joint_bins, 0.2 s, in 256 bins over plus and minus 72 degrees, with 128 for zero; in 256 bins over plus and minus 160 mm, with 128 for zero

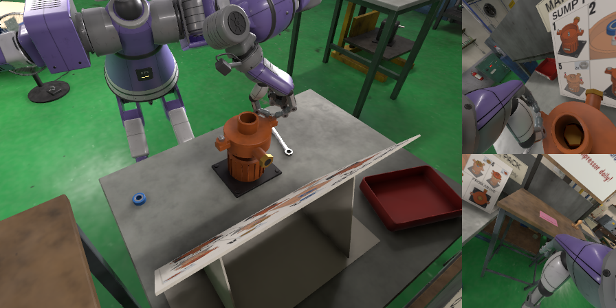R joints 29 83 48 112 87 -96 17, 420 -434 217, 0 0 -100, 100 0 0, 96, tips 15 -12 123, 21 106 124, 4 106 125, -13 107 122. L joints 153 47 -105 115 80 -110 124, 507 237 142, 0 0 -100, -44 -90 0, 3, tips 17 -33 106, 18 -59 109, 7 -44 63, -10 -42 56. Torso joints 290. Base. Camera 959 -34 550, -66 24 -71, 36 93 -2

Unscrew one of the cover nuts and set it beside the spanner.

128 128 128 128 128 128 128 255 128 128 128 128 128 128 128 128 128 128 128 128 128 143 132 140 117 149 86 17 128 130 129 128 126 128 128 128 128 128 128 128 128 128 128 128
